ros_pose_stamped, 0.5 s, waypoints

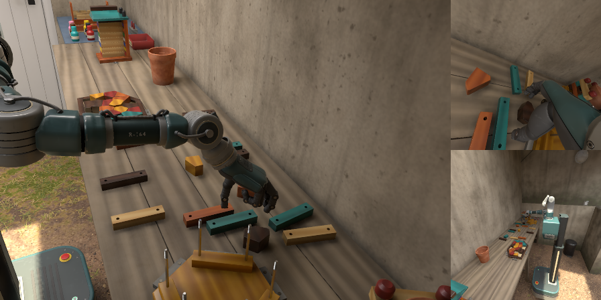R 518 -598 84, 0 0 -100, 88 -48 0, 80, tips 15 -1 125, 24 94 126, 6 94 126, -10 40 66, -21 40 59. Base. Camera 144 -1131 625, 43 73 -52, 88 -48 5
pose: {position: {x: 0.5179, y: -0.5978, z: 0.0841}, orientation: {x: -0.860, y: -0.510, z: 0.000, w: 0.002}}
gripper: {position: 0.0802}
thumb: {thumb_x: 0.0148, thumb_y: -0.0007, thumb_z: 0.1245}
index: {index_x: 0.0241, index_y: 0.0945, index_z: 0.1258}
middle: {middle_x: 0.0064, middle_y: 0.0945, middle_z: 0.1257}
ring: {ring_x: -0.0099, ring_y: 0.0402, ring_z: 0.0659}
little: {little_x: -0.0210, little_y: 0.0395, little_z: 0.0591}
base: {forward: 0.0000, left: 0.0000, turn_left: 0.000}

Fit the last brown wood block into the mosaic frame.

pose: {position: {x: 0.5246, y: -0.6428, z: 0.0650}, orientation: {x: -0.860, y: -0.509, z: 0.000, w: -0.002}}
gripper: {position: 0.0798}
thumb: {thumb_x: 0.0149, thumb_y: -0.0003, thumb_z: 0.1244}
index: {index_x: 0.0241, index_y: 0.0947, index_z: 0.1257}
middle: {middle_x: 0.0064, middle_y: 0.0947, middle_z: 0.1257}
ring: {ring_x: -0.0099, ring_y: 0.0402, ring_z: 0.0658}
little: {little_x: -0.0214, little_y: 0.0396, little_z: 0.0584}
